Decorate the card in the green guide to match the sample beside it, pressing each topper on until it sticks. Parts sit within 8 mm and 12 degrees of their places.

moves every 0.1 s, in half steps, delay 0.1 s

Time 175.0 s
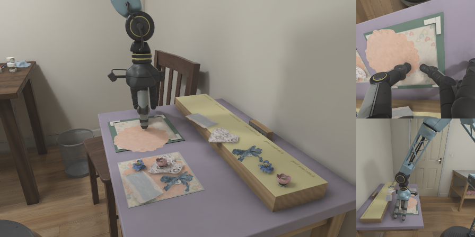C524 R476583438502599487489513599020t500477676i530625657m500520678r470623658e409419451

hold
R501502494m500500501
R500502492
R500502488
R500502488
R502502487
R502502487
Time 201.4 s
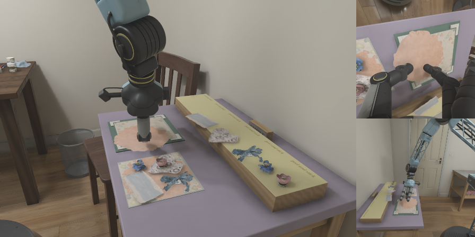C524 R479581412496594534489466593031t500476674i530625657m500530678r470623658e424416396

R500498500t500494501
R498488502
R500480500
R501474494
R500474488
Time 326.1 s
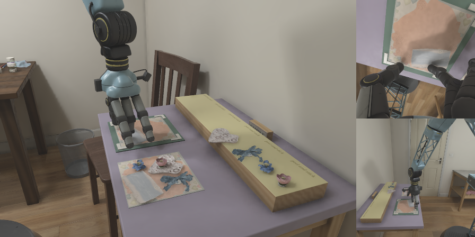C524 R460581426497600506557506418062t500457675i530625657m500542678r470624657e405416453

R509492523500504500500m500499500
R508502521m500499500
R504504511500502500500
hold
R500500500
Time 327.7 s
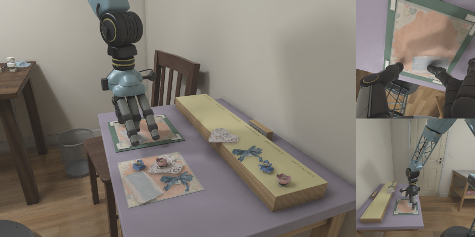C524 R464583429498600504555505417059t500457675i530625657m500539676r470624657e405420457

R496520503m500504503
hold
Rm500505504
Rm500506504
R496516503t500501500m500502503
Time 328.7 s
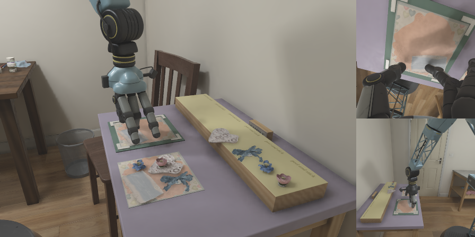C524 R465578427498600504556505417041t500466676i530625657m500531678r470624657e403417455

R535454471491472494500t500504499i500497503m500494499r500497503
R539462468486460489500t500502500i500500501m500498500r500501500
R542468463482452483500t500504500m500496500e485482497
R543476461484448479500t500504501i500501499e491478483
R545480461486448478500t500501500m500497500e499472462
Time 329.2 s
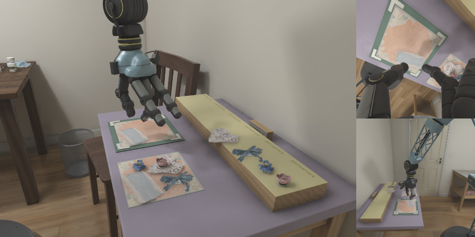C524 R476568418510599494581488443033t500470676i530624658m500526678r470624658e400411453

R544484463488454478500m500500501e507468442
R540490464490458480500t500501500m500499500e514466426
R533494471492464481500t500501500m500500501e517470421
R524496479497472486500i500502498m500497499e516476426
R517496484500480490500i500503497m500501500e514480426
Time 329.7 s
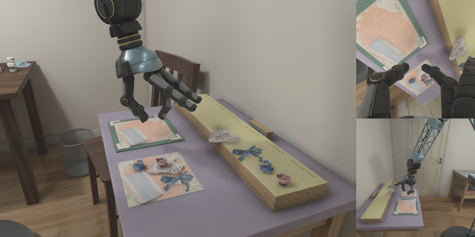C524 R486565410529595493592470476030t500472676i530622659m500525678r470624658e403404435

R515498485500482490500m500501500
R517498484498482490500m500501500
R517498484498482490500i500504496
R516498489500484492500
R516500487500484492500
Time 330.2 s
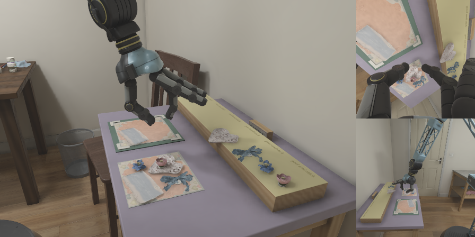C524 R491565406538593497592462492030t500472676i530622659m500525678r470624658e407400415

R516500487500484492500
R516500489502484491500
R514500487503486493500
R513500485503486493500
R514500489500484492500e507508423
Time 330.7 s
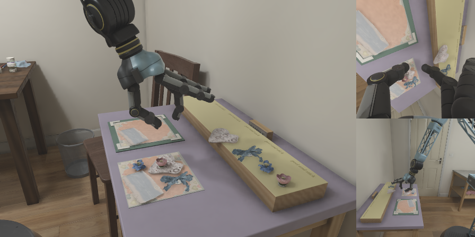C524 R495565403544590503590456504030t500472676i530622659m500525678r470624658e410401392

R518502486502482491500e507514419
R520502486502480489500
R523504483504478489500
R523502481504478489500e505526397
R523504481504478489500e504530404
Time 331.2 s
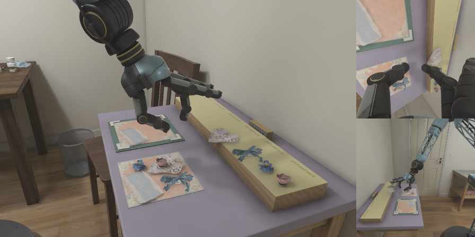C524 R500565399550586512583448519030t500472676i530622659m500525678r470624658e412405370

R525506483506476487500e502538396
R527510481506474487500
R528510478508472486500
R531512482508470486500e491572367
R533516481510470488500e489588368
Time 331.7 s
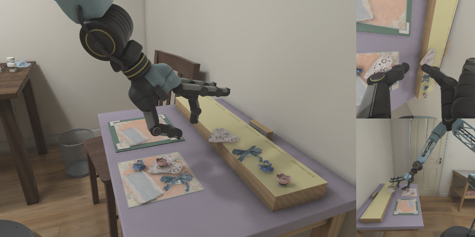C524 R508567395555579528570438536030t500472676i530622659m500525678r470624658e411418343

R536520485510472488500
R529522490506482491500
R518520497
R509512504
hold
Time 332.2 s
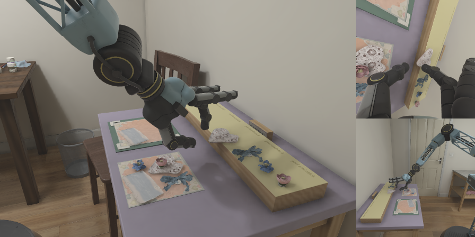C524 R514571393555574538561433542030t500472676i530622659m500525678r470624658e411433326

hold
hold
hold
hold
R507508503
R518516507
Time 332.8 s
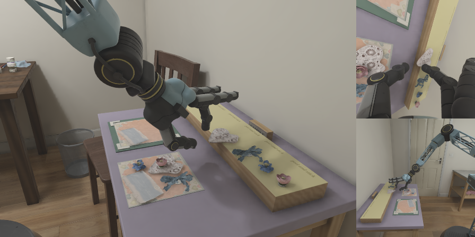C524 R514571393555574538561433542030t500472676i530622659m500525678r470624658e412433326

R525524512
R526526517
R528524519
R531520523
R533510522
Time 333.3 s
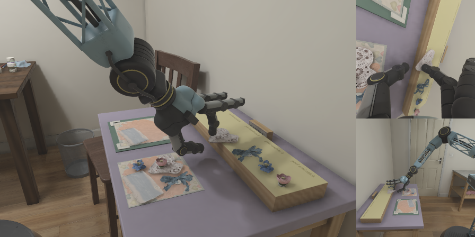C524 R521577397555574539561433542030t500472676i530622659m500525678r470624658e418440330

R529502521t500501500i500503497m500499500
R517492513502500498500i500502498m500497500
R505484503t500504499i500499500m500493498r500498502
R497478496503500495500t500502500i500503497m500498500r500501499
R495476497505500493500t500501500m500499500r500501499
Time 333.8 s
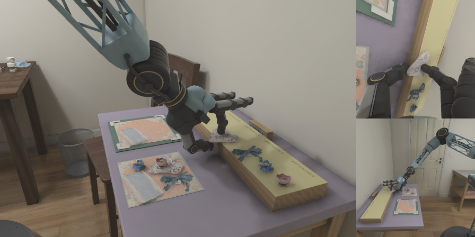C524 R526576400556573539560432541025t500473675i530619662m500521677r470623659e419441331

R495480497506500491500t500503499i500504497m500496499r500499501
R498480498506500491500t500503499i500498502m500495498r500494505
R498480498507500493500t500505498i500494505m500492497r500491507
R498480498505500493500t500504499i500491507r500491507
R495490497503500495500t500505499i500492506m500494499r500492506
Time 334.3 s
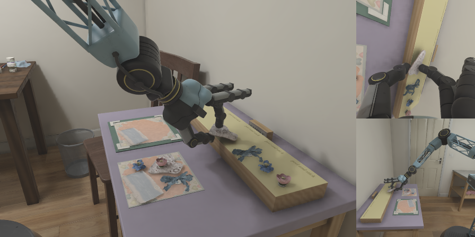C524 R525571400561567543555426538015t500477674i530617664m500515675r470616664e415442324

R496500501t500504499i500494504r500492505
Rt500504500i500496503m500496500r500492505
R500502498t500502501i500496503m500500501r500493504
Ri500496502m500500501r500493504
Rt500502500i500499500m500498500r500494503
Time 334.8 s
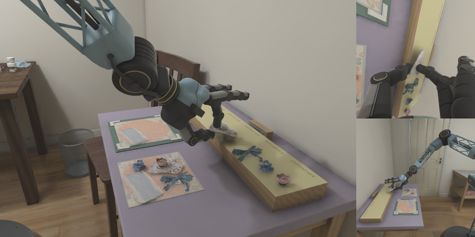C524 R525570399562566543554424537007t500481674i530608670m500512675r470605671e414443322

Rt500503499i500501499r500495503
R500496500t500504499i500496502m500497499r500495502
R502488502i500494503m500497499r500496502
R505480503m500497499
R505472503t500502500i500495503m500496499r500497501
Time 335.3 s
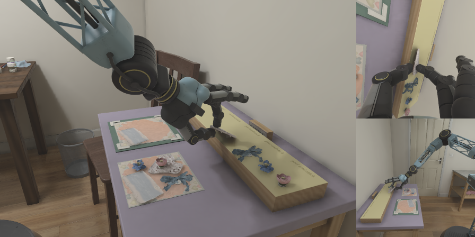C524 R525569400562565543554424537003t500484674i530602673m500511675r470597675e414442323

R505466503t500502500i500495503
R502460502t500503500m500495499
R502460502i500498501
R500464500t500504499m500494498
R498476500t500504499m500493498
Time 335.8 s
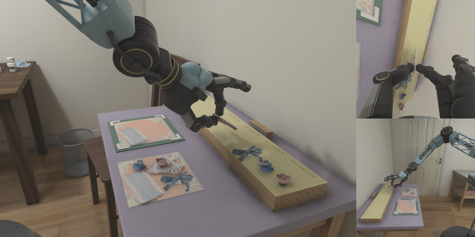C524 R526559400562565543554424537002t500484675i530597676m500510676r470594676e411435324

Rm500493497
R500498500t500505499m500492497
hold
Rm500491496
Rt500506498
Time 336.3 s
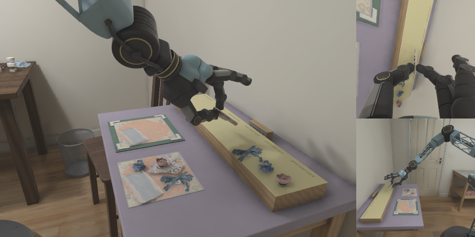C524 R526557400562566543554424537001t500485675i530597676m500510677r470594676e410434324

hold
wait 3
R502498502
hold
hold
hold
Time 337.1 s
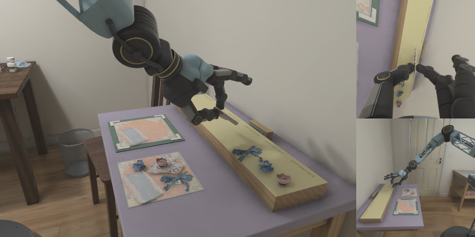C524 R526557400562566543554424537001t500485675i530597676m500510677r470594676e410434324

R485494509
R468490523
R445494541500502500500
R431502554
R422510562500502500500
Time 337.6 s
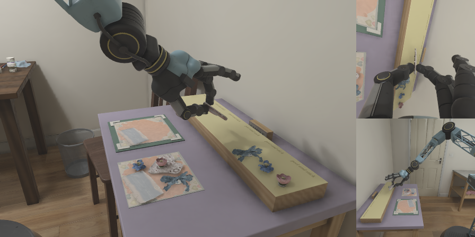C524 R516556408562565543554424536001t500485675i530597676m500510677r470594676e410426330

R418514563
R416518563500502500500
R416522563
R418526563
R420530562500502502500
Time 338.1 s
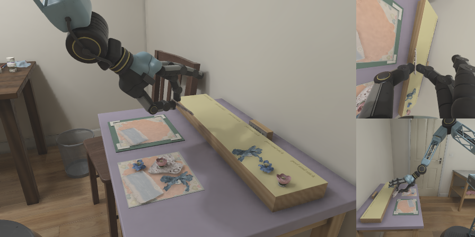C524 R494561424563565542554424535001t500485675i530597676m500510677r470594676e413419344

R424536560e532506551
R429538556498502500500e537518546
R443542544e538528537
R457544533
R474538521
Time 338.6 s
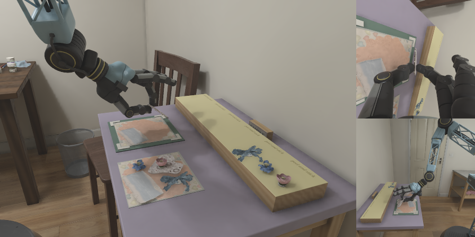C524 R478572437564565541555424535001t500485675i530597676m500510677r470594676e422424355

R486532511500500502500
R490526502496500509500
R491522496489500516500t500504499m500492497
R495514497484500523500t500501499m500497499
R500510498483500528500t500500499m500501500
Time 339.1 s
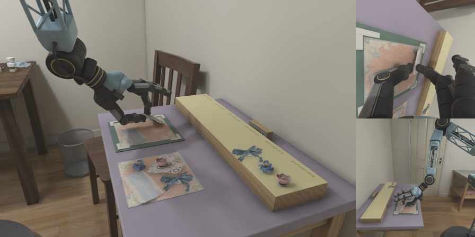C524 R475579438557574536562432539003t500484676i530597676m500510676r470594676e424423363

R504506501479500530500t500501499
R507502503478500533500e479440614
R507500505481502528500t500502499
R507500503485502525500t500500499m500500499
R505504503486500523500i500502499r500502499
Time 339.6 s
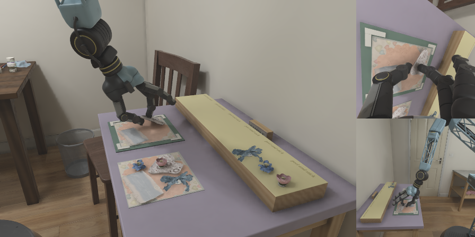C524 R476580438537590524576456548013t500480676i530597676m500516677r470594676e420411387

R505504505486500521500t500499498i500505497m500502499r500506497
R505504505487500519500t500495498i500515491m500507501r500516492
R507506505487500519500t500492498i500516490m500510501r500517491
R504504501489500516500t500491499i500516489m500510502r500516490
Rt500492500i500514490m500508501r500514490
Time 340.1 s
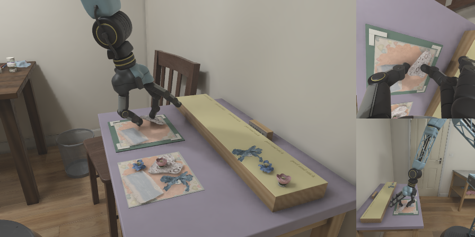C524 R477581439522596515582474552031t500472675i530614666m500526678r470612667e416408411

Ri500510492m500502500r500512491
R500500498m500499500r500508493
Ri500503497m500497500
Rt500500501m500498500
Rt500501501
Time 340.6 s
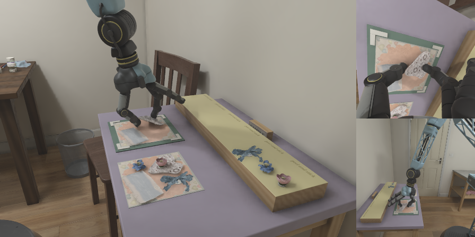C524 R476580439521597514582475552037t500467675i530624658m500527678r470624658e416408413

Rt500502501
Rt500503500
hold
Rt500502500
R500502500498502502500t500502500
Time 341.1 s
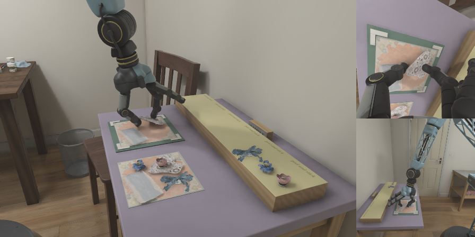C524 R476580439521597514582475552034t500469676i530624657m500527678r470624657e416408413

R500504502495504507500t500502500
R501506506492506512500
R503504506491504514500
R503506504491502516500t500501500m500499500
R502506500492500512500m500499500
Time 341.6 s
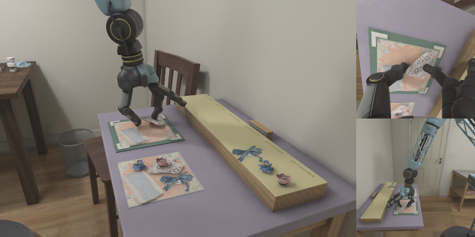C524 R477581440512599508585486550039t500469676i530624657m500531678r470624657e414410426

R498506498495500507500t500503500m500497500
R495506497497500507500t500502499m500497500
R495508495495500507500t500499499m500499500
R493508495494500509500t500497499m500499500e498514531
R492508500494500509500e498514531
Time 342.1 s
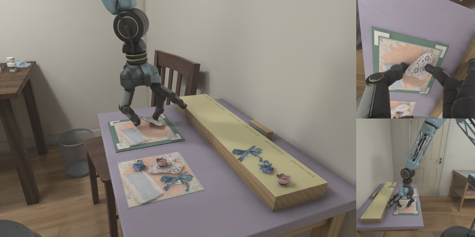C524 R476581439508600505586491551045t500466676i530624657m500535678r470624657e413412430

R493508497496500509500t500495500m500500499e501514526
R493508495496500509500t500496499e503514524
R491506496496500509500t500494499m500501500e502512520
R491504496495500507500t500495499e501508514
R493504495t500495499m500501500e500504508
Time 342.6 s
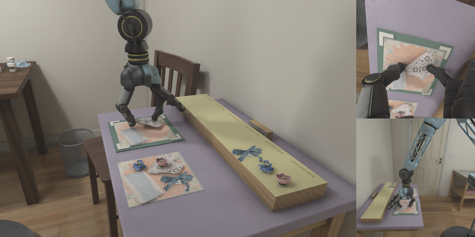C524 R474582438502600502586497551055t500459675i530624657m500538678r470624657e413413435

R493496497498500502500t500498500m500502500
R491484496499498504500t500500501
R491480494497496505500
R486490491495496507500
R484502491t500501500
